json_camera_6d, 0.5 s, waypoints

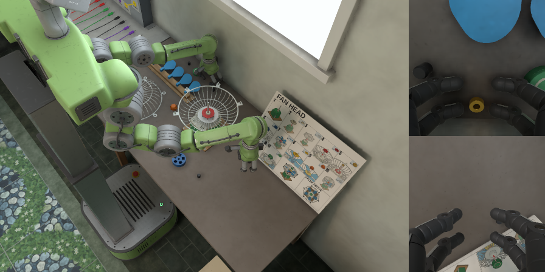R 166 107 1414, 0 53 85, -12 -84 53, 36, tips 19 -26 147, 18 26 146, -18 26 147, -18 -26 147. L 29 -281 1775, 5 49 87, -66 -64 40, 31, tips 19 24 131, 18 -24 131, -18 -24 130, -18 23 131. Base. Camera 1350, 0 -54 -84
{"right": {"position": [0.166, 0.107, 1.414], "rotation": [-0.993, 0.100, -0.067, -0.120, -0.842, 0.526], "gripper": 0.036, "thumb": [0.019, -0.026, 0.147], "index": [0.018, 0.026, 0.146], "middle": [-0.018, 0.026, 0.147], "ring": [-0.018, -0.026, 0.147]}, "left": {"position": [0.029, -0.281, 1.775], "rotation": [-0.751, 0.591, -0.296, -0.659, -0.637, 0.399], "gripper": 0.031, "thumb": [0.019, 0.024, 0.131], "index": [0.018, -0.024, 0.131], "middle": [-0.018, -0.024, 0.130], "ring": [-0.018, 0.023, 0.131]}, "base": [0.000, 0.000, 0.000]}

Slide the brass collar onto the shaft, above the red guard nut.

{"right": {"position": [0.165, 0.107, 1.414], "rotation": [-0.993, 0.100, -0.066, -0.120, -0.843, 0.524], "gripper": 0.036, "thumb": [0.019, -0.026, 0.147], "index": [0.018, 0.026, 0.146], "middle": [-0.018, 0.026, 0.147], "ring": [-0.018, -0.025, 0.147]}, "left": {"position": [0.029, -0.280, 1.776], "rotation": [-0.758, 0.584, -0.290, -0.650, -0.644, 0.403], "gripper": 0.013, "thumb": [0.019, 0.013, 0.131], "index": [0.018, -0.013, 0.130], "middle": [-0.018, -0.013, 0.130], "ring": [-0.018, 0.013, 0.131]}, "base": [0.000, 0.000, 0.000]}
